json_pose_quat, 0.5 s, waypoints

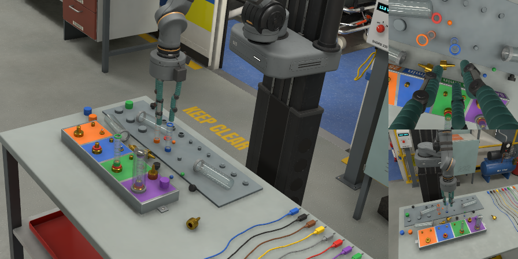R 493 137 141, 1 0 -100, -93 37 0, 35. Base. Camera 1232 1496 990, -46 -74 -50, -87 48 9
{"arm": {"position": [0.493, 0.137, 0.141], "rotation": [0.004, -0.562, 0.827, 0.000], "gripper": 0.035}, "base": [0.000, 0.000, 0.000]}

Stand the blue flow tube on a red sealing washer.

{"arm": {"position": [0.461, 0.124, 0.132], "rotation": [-0.001, -0.562, 0.827, 0.001]}}
